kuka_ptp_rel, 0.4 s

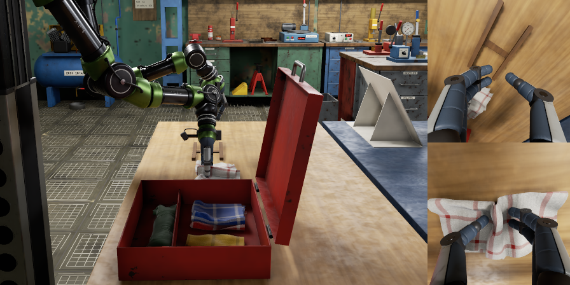R joints -38 26 55 -32 -105 -55, 501 35 21, 0 0 -100, -2 100 0, 33, tips 0 -26 146, 12 24 146, -12 24 146. L joints 5 1 110 -15 -73 -158, 520 287 142, 0 0 -100, 89 46 0, 22, tips 0 20 145, 12 -19 147, -12 -19 146. Torso joints 766. Base. Camera 527 -1522 545, 0 96 -27, 100 0 0

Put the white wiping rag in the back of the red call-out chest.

R: PTP_REL {A1 0.69, A2 1.78, A3 -2.79, A4 -0.12, A5 1.21, A6 -0.04}
R: GRIP(36.5)
R: SET_index({index_x 0.0, index_y -0.9, index_z -0.7})
R: SET_middle({middle_x 0.0, middle_y -1.2, middle_z -0.7})
L: PTP_REL {A1 0.00, A2 0.02, A3 -0.05, A4 0.00, A5 0.02, A6 0.01}
L: GRIP(22.7)
